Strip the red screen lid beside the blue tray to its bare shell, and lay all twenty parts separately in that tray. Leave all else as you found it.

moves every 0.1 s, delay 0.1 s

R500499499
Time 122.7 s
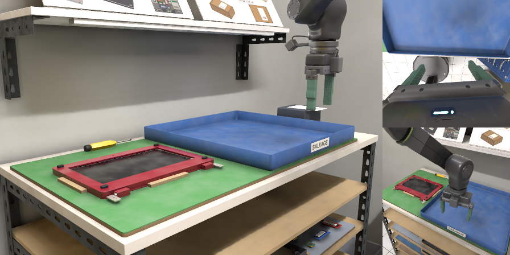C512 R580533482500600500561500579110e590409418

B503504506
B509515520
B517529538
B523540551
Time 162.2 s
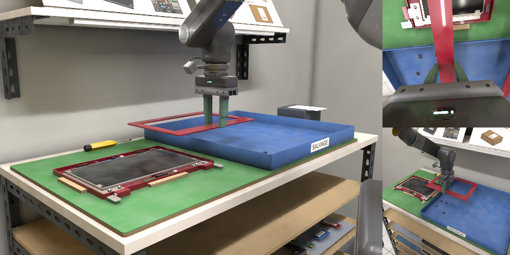C512 R517547493500600500430500571040e541431425

R529502543
R529503543
R529504543
R529505543
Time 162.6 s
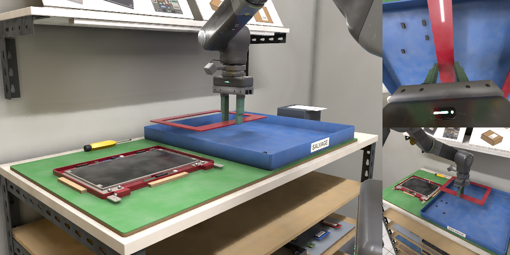C512 R530549513500600500430500571040e547440437

R529506543
R529509542
R528512540
R525515535
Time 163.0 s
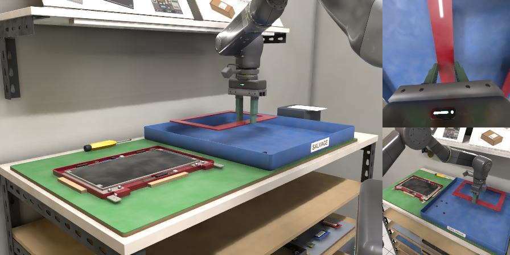C512 R543554532500600500430500571040e553455449

R520517528
R512518517
R504516506
R501510500
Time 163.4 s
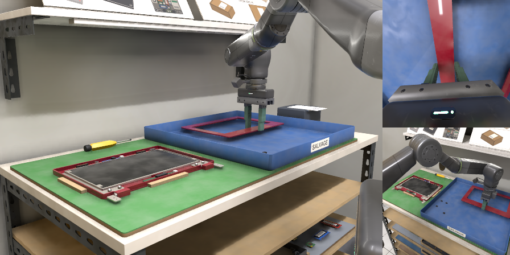C512 R549562541500600500430500571040e555467455

R501503499500500500512
R500500499
hold
R500499499
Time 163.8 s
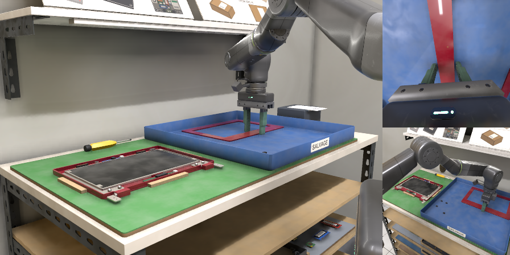C512 R549563541500600500430500571052e555468456

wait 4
R500499497
hold
hold
hold
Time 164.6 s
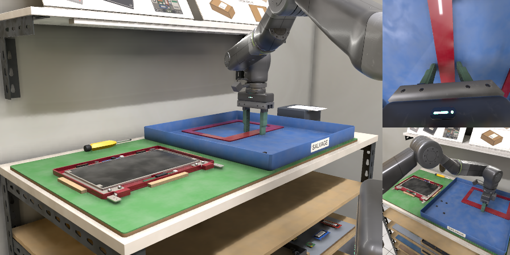C512 R549563541500600500430500571052e555467456

R500492498
R498485495500500500484
R493481486
R487482475500500500468
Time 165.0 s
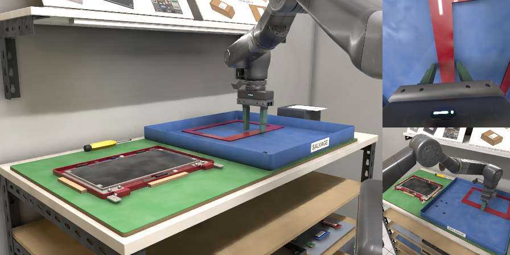C512 R548559539500600500430500571052e555462453

R482483466
R478486460
R476488456
R476489454
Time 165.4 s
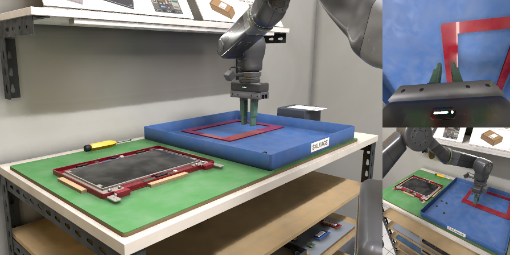C512 R539553524500600500430500571020e550446442

R476491452
R476493452
R476495452
R477496451
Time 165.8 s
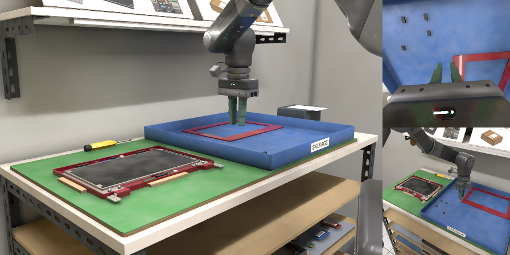C512 R528549503500600500430500571020e545433430

R479498451
R479499451
R480501450
R481504450
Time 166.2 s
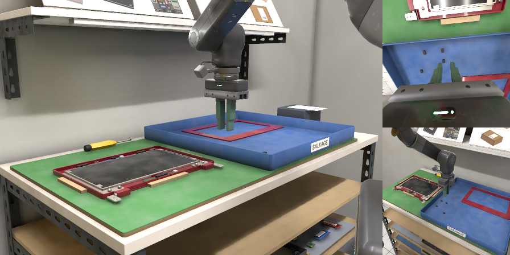C512 R518549482500600500430500571020e540425417

R483508451
R484511452
R487513456
R490513462
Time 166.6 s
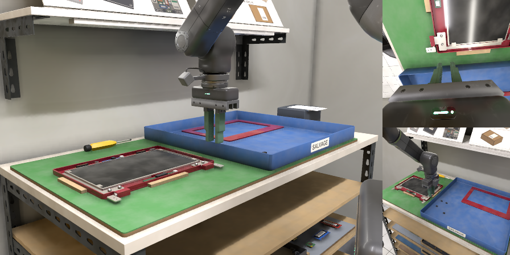C512 R510554461500600500430500571020e535422408

R493512472
R496509480
R499505489
hold
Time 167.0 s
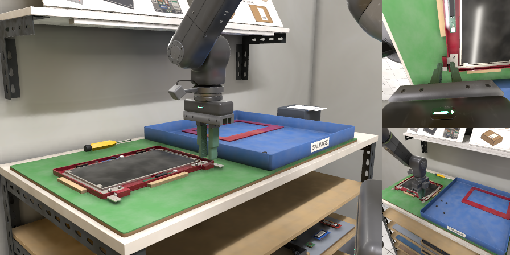C512 R507559450500600500430500571020e531422405

hold
hold
hold
R500505500
R501509500
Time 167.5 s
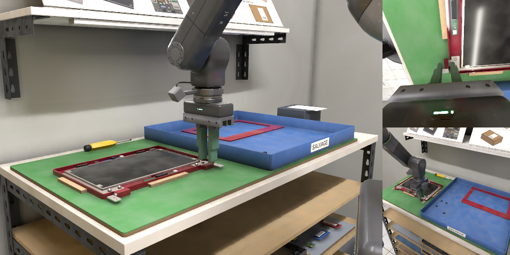C512 R507559449500600500430500571020e531423406

R501507499
R501503499
hold
hold
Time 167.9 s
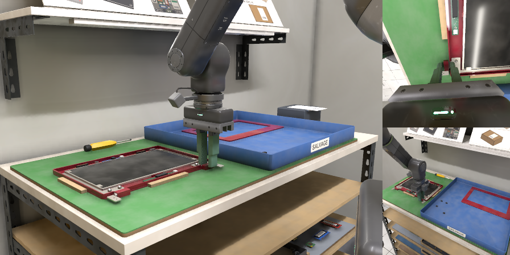C512 R507562449500600500430500571020e530424407

R500499499500501500480
hold
hold
hold
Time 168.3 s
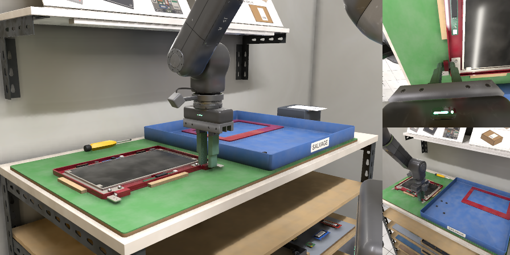C512 R507562449500600500430500572020e530424407

hold
hold
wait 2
R502500498
R503499497
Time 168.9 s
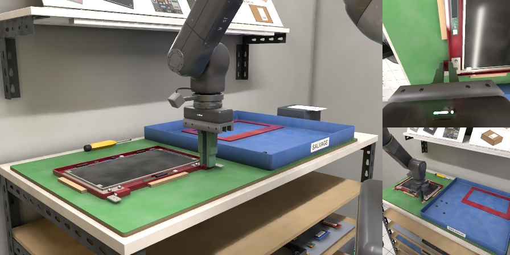C512 R507562449500600500430500572011e530424407

R503498496
R503497497
R502494498
R502494498
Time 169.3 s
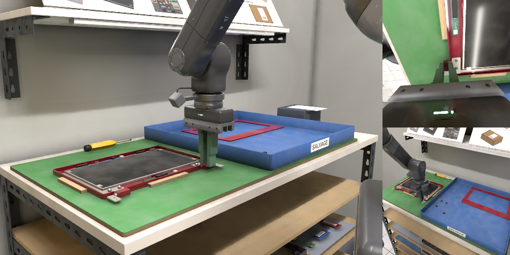C512 R507561449500600500430499572011e530423406

R500491500
R498490501
R499493501
R500497500
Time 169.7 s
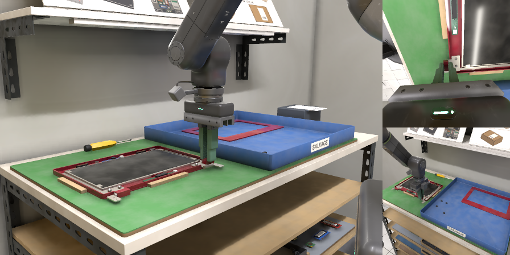C512 R507558449500600500430500572011e532422405

hold
hold
R508494503
R517488507
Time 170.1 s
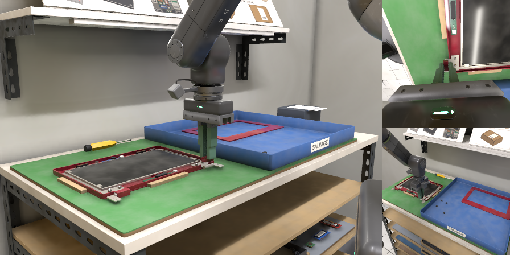C512 R508557450500600500430500572011e533421405

R526483511
R533481515
R537484517501499500500
R538490516
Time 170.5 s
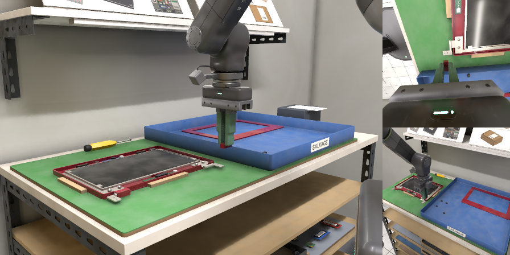C512 R522549457500600500430500571011e543416405

R536498513
R531507510
R522517504
R513524498
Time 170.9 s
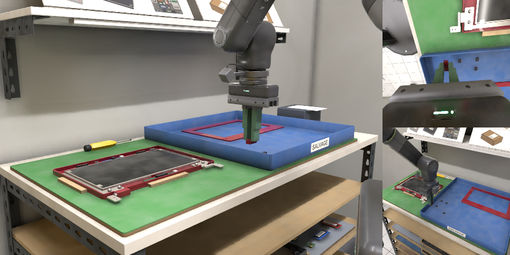C512 R535552461500600500430500571011e548417411

R505524495
R501519495
R500511496
R500504498500500500510
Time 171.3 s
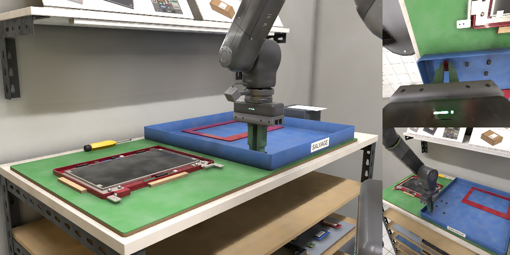C512 R537561460500600500430500571011e545421415

R500500499500500500509
hold
hold
hold
hold
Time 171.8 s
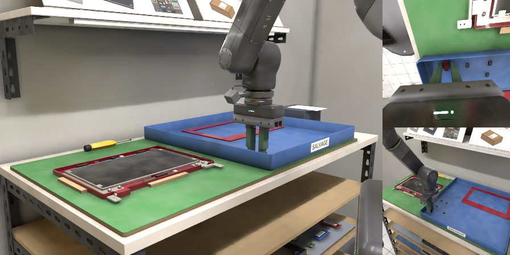C512 R537561460500600500430500571020e545422416

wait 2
R501492500
R500485501
R495478498
R488475493
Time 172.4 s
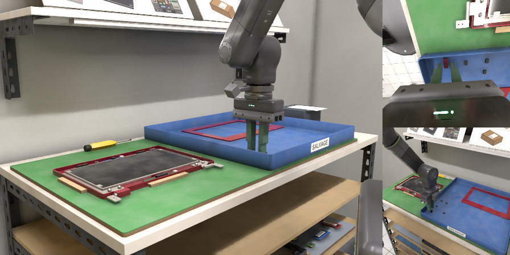C512 R536556460500600500430500571020e547418412

R478478485
R469484477
R462490470
R459495467
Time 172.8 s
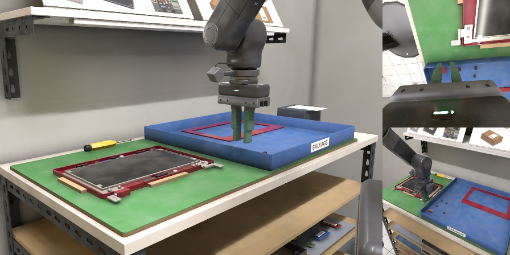C512 R523548451500600500430500571020e544414401

R458499467
R459502467
R459505467
R458507467
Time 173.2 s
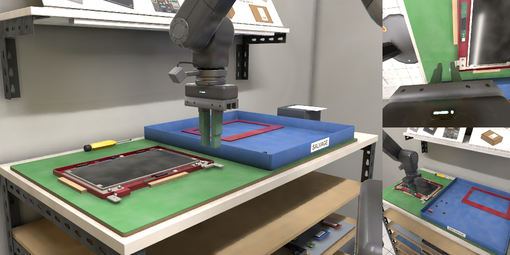C512 R504549437501600501430500571020e535415393

R458508468
R459509468
R459510468
R459510469
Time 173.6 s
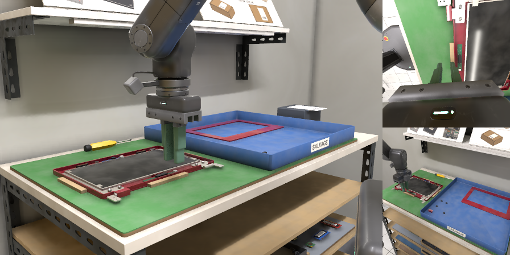C512 R485553422501600501430500571020e523419386

R462510471
R465510473
R472508479500501501500
R480505485
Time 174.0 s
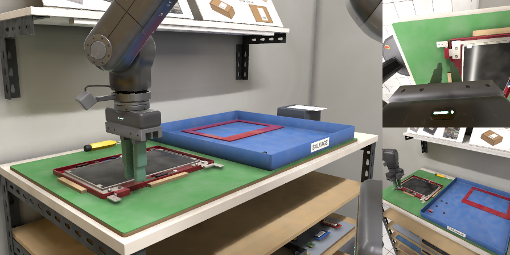C512 R469558411500600501430500572020e514424380

R490502492
hold
hold
hold
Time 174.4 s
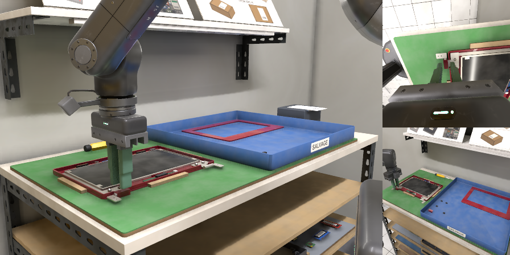C512 R466559409500600501430500572020e512425378

hold
hold
R501500501
hold
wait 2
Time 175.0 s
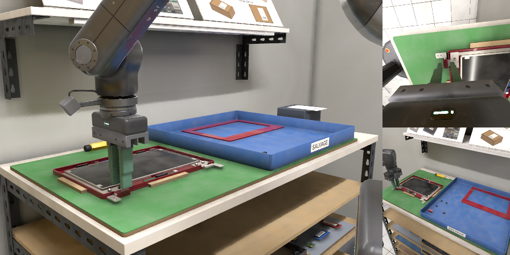C512 R466559409500600500430500572020e512425379

R502505500500499500500
R502509499
R501508499
hold
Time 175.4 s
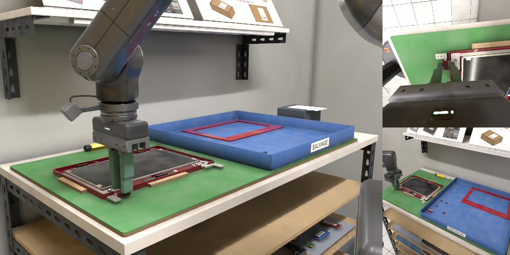C512 R466562409500600500430500571020e510427379

R501500500
R501499500500500500480
hold
hold
hold
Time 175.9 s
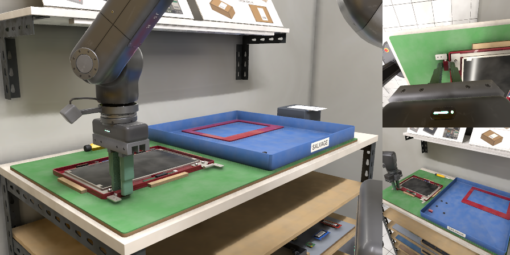C512 R467562409500600500430500571011e510427379

hold
hold
R502500498
R504499497
R504498497
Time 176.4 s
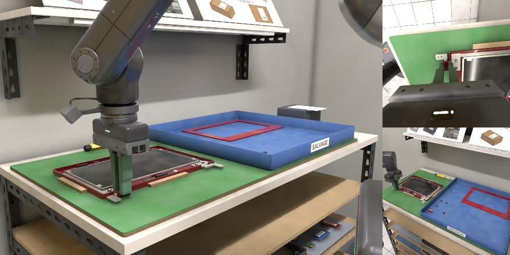C512 R467562409500600501430499571011e511427379

R503497497
R502495498
R501494499
R500491501
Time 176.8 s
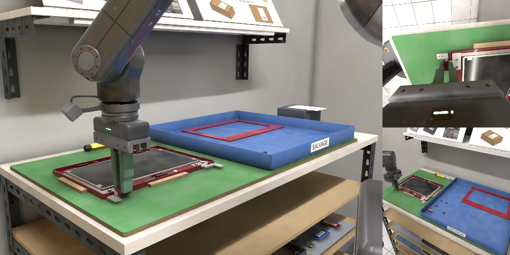C512 R467560409500600501430500571011e512426378

R499490502
R499493501
hold
hold
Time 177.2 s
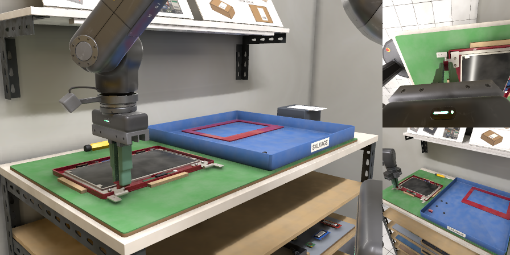C512 R466558409500600500430500571011e513425378

R511496508
R522493516
R532491524
R538490529
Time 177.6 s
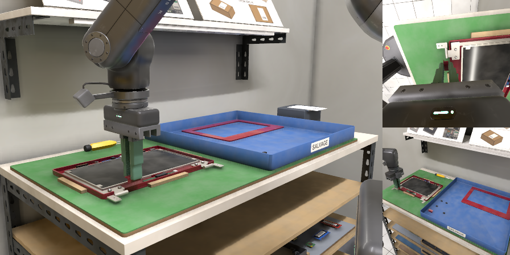C512 R475555415500600500430500571011e518421382

R542490532
R542490532500500500500
R542490532
R542490532
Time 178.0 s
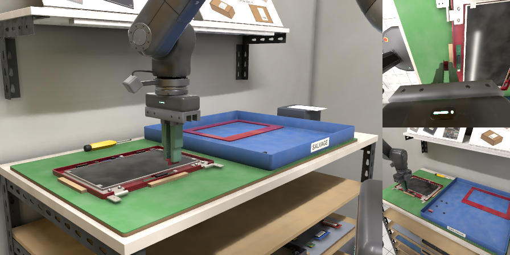C512 R493551430500600500430500571011e529417390

R542491531
R543493531
R543494532
R543495532
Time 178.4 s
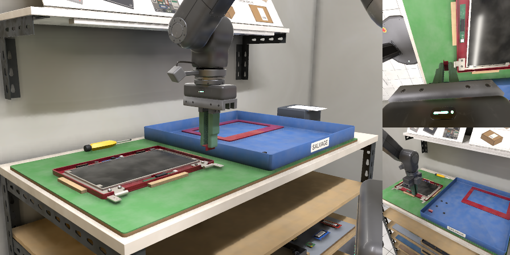C512 R512548444499600500430500571011e540414397

R543498531
R542502531
R542508530
R541513529
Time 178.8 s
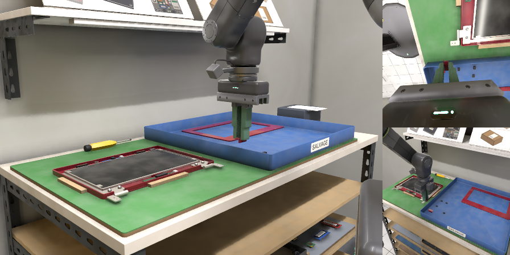C512 R531549458500600500430500571011e548415407

R536519526
R529523521
R518522512
R507518504
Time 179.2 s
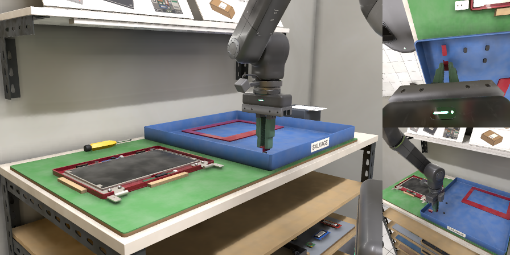C512 R544558467500600500430500571011e551421419

R501510500
R500504499500500500510
R500500499500500500509
hold
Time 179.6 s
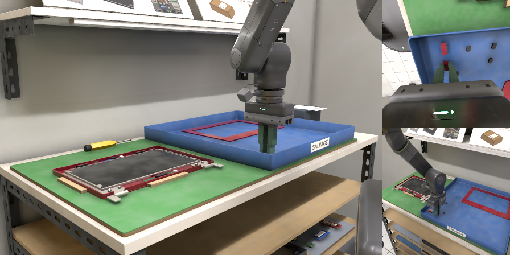C512 R545561468500600500430500571021e550423421

hold
hold
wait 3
R500499497
hold
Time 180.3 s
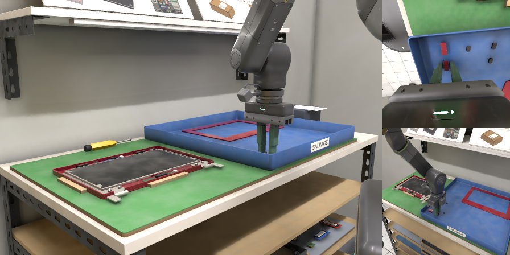C512 R544562468500600500430500571020e550423420

hold
hold
R499495499
R498490498500501500500
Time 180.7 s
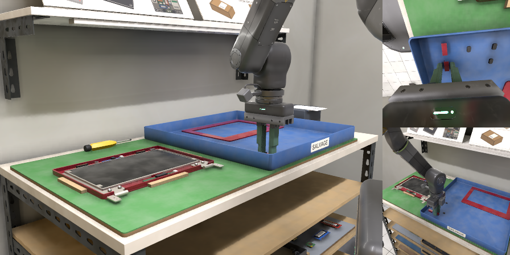C512 R544561467500600500430500571020e550423420

R492485494500506500500
R485483490500511500500
R479482487500518500500
R473483484500523500500
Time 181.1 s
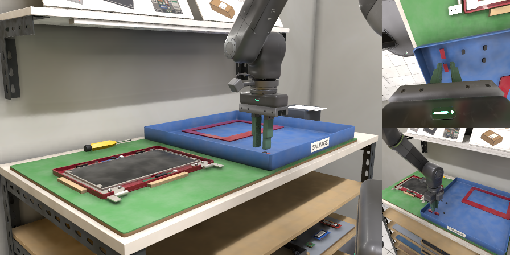C512 R538554464500600500443500582020e549418413

R468487481500525500500
R465491479500525500509
R462495478500525500500
R460499477500525501517
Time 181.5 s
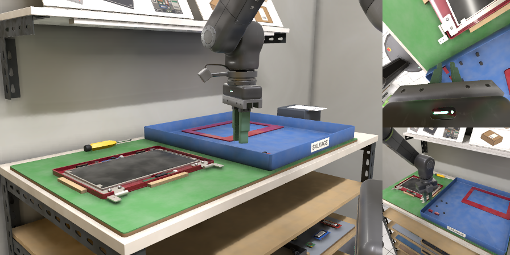C512 R522550455500600500478500597028e543416405

R458503476500525501500
R458506476500526500500
R459508476500526500500
R461508477500525501500
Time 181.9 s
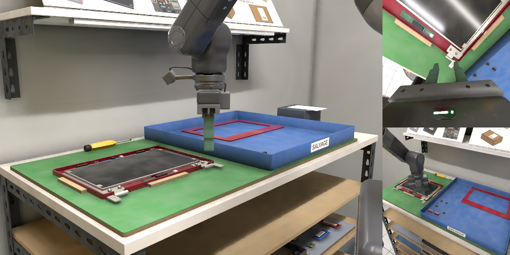C512 R503552445501600500517500599037e532419399

R464508479500525501500
R467509481500526500500
R471509483500526501500
R476508485500524501500
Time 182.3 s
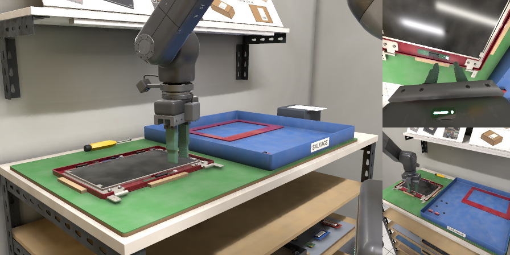C512 R488557437500600500553499585037e523423395

R483506489500519501500
R489504493500514500500
R495502497500508500500
R499500499
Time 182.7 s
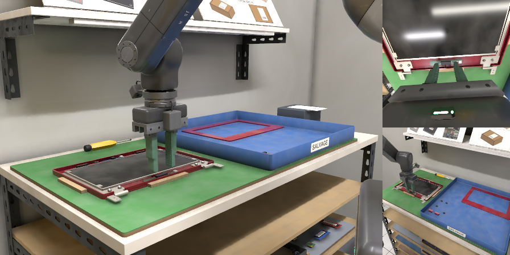C512 R482559434501600501571499571037e519425394

hold
hold
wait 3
R501499501
hold
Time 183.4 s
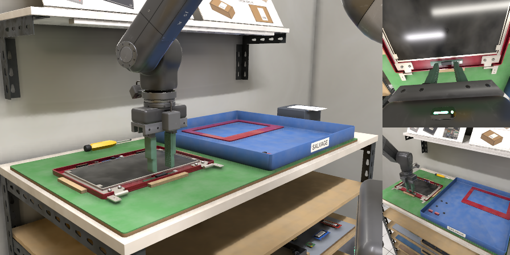C512 R482559434500600500571500571037e519425394

hold
hold
R501506499
R501512499
R500510499
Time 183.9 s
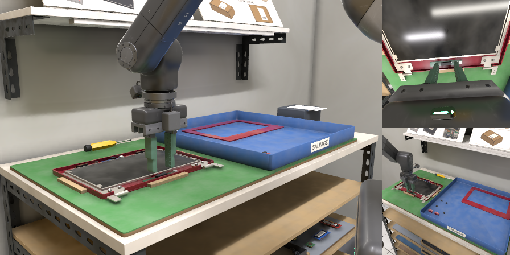C512 R483561434500600500571500571037e518426395

hold
hold
R501499500500500500463
hold
hold
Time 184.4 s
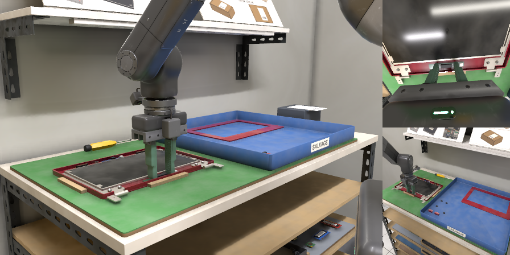C512 R482563434500600500571499571037e517427395

hold
hold
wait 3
R502500498
R503499497
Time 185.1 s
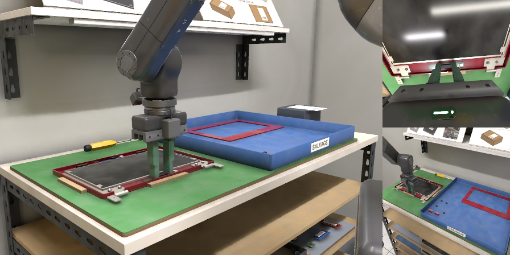C512 R482563434500600500571499571027e517427395

R502498498
R501497499
R500495500
R500494500
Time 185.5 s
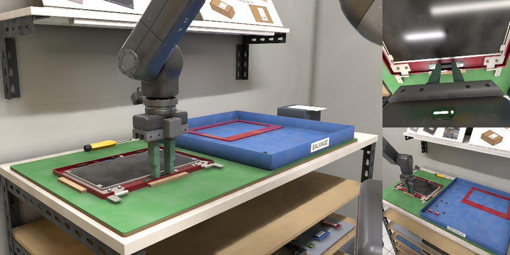C512 R483562433500600500571499571027e518426394

R500492501
R499491501
hold
R500498500
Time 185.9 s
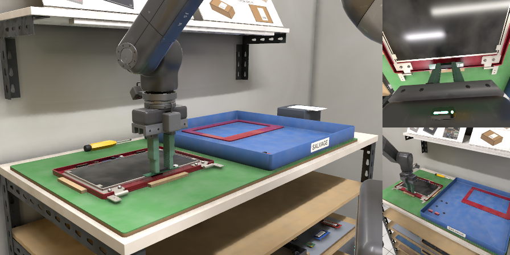C512 R482559434500600500571499571027e519425394

hold
R501499499
R501499499
hold
R503498503
R508496510
